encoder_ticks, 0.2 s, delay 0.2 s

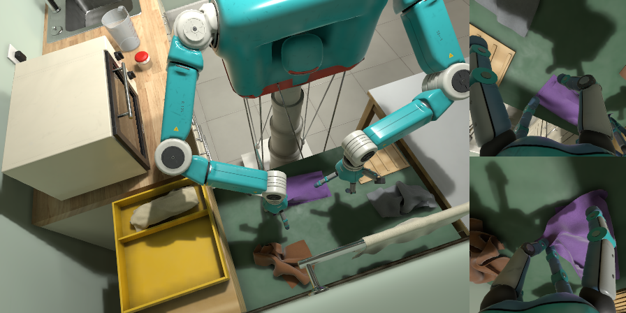R joints 50 38 -82 93 59 -68 -33, 387 -179 809, 0 0 -100, -23 97 0, 0, tips 0 -8 125, 76 0 122, 0 4 127, -75 0 122. L joints 53 23 -75 93 52 -82 -108, 386 64 863, 7 0 -100, 99 -13 7, 44, tips 0 29 123, 96 0 108, 0 -29 123, -96 0 109. Torso joints 575. Base. Camera 670 -264 1773, -48 0 -88, 25 96 -14
2622,2481,1112,3100,2715,1274,1668,0,0,-8,125,76,0,122,0,4,127,-75,0,122,2653,2311,1191,3106,2645,1110,822,44,0,29,123,96,0,108,0,-29,123,-96,0,109,575,0,0,2048

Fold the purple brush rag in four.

2622,2488,1122,3109,2719,1264,1695,0,0,15,112,75,0,122,0,-27,107,-75,0,122,2653,2311,1191,3106,2645,1110,822,44,0,29,124,96,0,108,0,-29,123,-96,0,108,575,0,0,2048
